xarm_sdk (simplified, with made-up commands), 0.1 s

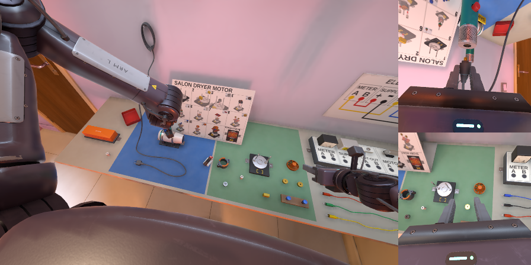R 430 -355 226, 61 11 -79, 17 -99 0, 39. L 553 274 306, 73 41 -54, -49 87 0, 20. Base. Camera 126 14 756, 57 12 -81, 21 -98 0
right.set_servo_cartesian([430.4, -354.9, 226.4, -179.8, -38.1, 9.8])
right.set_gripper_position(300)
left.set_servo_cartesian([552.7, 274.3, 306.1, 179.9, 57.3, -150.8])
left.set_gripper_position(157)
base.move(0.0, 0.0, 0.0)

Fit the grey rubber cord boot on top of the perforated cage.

right.set_servo_cartesian([431.0, -354.8, 226.0, -179.9, -38.0, 9.8])
left.set_servo_cartesian([557.7, 280.6, 283.4, 180.2, 61.4, -150.6])
left.set_gripper_position(82)
base.move(0.0, 0.1, 0.0)
